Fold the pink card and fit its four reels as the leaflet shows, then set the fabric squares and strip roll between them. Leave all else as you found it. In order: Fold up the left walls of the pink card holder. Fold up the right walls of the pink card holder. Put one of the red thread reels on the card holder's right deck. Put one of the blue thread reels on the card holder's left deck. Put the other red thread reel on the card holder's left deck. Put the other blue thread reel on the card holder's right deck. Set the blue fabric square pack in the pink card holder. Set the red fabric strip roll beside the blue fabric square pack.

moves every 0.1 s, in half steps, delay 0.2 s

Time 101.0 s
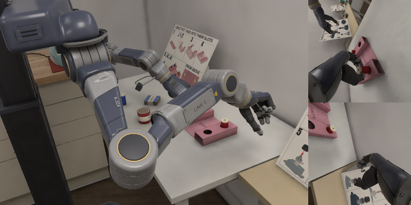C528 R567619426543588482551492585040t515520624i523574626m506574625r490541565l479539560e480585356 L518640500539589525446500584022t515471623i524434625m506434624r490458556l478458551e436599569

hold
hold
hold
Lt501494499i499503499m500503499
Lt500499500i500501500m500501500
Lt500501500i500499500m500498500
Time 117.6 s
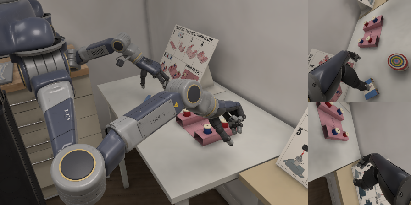C528 R544619416543588482551492585040t515520624i523574626m506574625r490541565l479539560e457585347 L485630536506598516405501531090t515506624i524401626m507401626r490460566l478461559e386601564

L486546545
L489534530
L493518515
L497504507
L498500501
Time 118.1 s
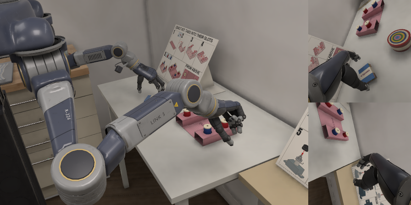C528 R544619416543588482551492585040t515520624i523574626m506574625r490541565l479539560e457585347 L481641549505599516405500530090t515506624i524401626m507401626r490460566l478461559e378603562

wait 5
L499498498
hold
hold
L499500498
hold
L500502500t500498500i500502500m500502500
L501514504t500495501i500501500
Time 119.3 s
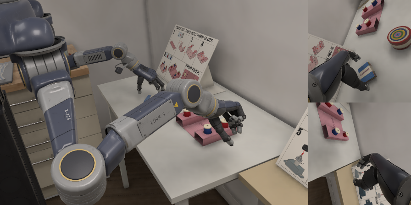C528 R544619416543588482551492585040t515520624i523574626m506574625r490541565l479539560e457585347 L481642549505599516405500530090t515506624i524401626m507401626r490460566l478461559e378603562

L501530509t500497500i500502500m500503500
L501536509t500498500i499500500m500501500
L500532507t500493501i500503500m499503500r500499499l501500499
L499526506t500499500i500499500m500501500r500499500l501500500
L498518501t500495500i500502500m500503500r500500499l500500499
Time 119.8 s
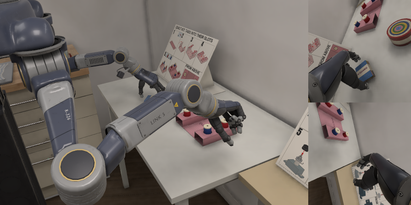C528 R544619416543588482551492585040t515520624i523574626m506574625r490541565l479539560e457585347 L482649550505599516405500530082t515501625i523404626m507404625r490460566l479461559e378605560

L497510500t500502499m500501500r500500501l500500501
Lt500498500i500502500m500503500r500501500l500500501
Lt500503500m500499500r500500501
Lt500502500
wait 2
Lt500497500i500502500m500504500
Lt500489500i500510500m500512500
Lm500512500
